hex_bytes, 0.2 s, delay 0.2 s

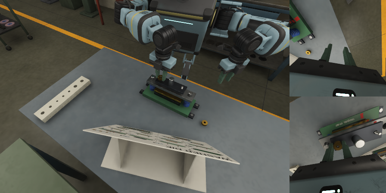R 70 506 512, 0 100 0, 78 0 -63, 27. L 379 519 499, 0 100 0, 94 0 33, 37. Base. Camera 650, -1 79 61, 100 2 0

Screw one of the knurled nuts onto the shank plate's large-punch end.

7FE7FA802804801D50FFF800800800800800800AA9800800800
